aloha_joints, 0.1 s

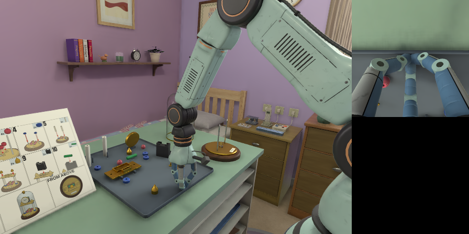R joints 1 38 113 0 30 -64, 433 -10 871, -8 0 -100, 45 89 -4, 0, tips 0 -5 146, 5 4 146, -6 4 147. Torso joints 316. Base. Camera 11 486 1298, 66 -70 -27, -72 -69 3
[0.021, 0.655, 1.965, -0.004, 0.522, -1.121, 0.00, 0.000, -0.005, 0.146, 0.005, 0.004, 0.146, -0.006, 0.004, 0.147, 0.316, 0.000, 0.000, 0.000]

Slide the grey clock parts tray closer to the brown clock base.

[0.022, 0.639, 2.008, -0.015, 0.519, -1.113, 0.04, 0.000, 0.006, 0.140, -0.011, -0.006, 0.135, 0.011, -0.006, 0.135, 0.316, 0.000, 0.000, 0.000]
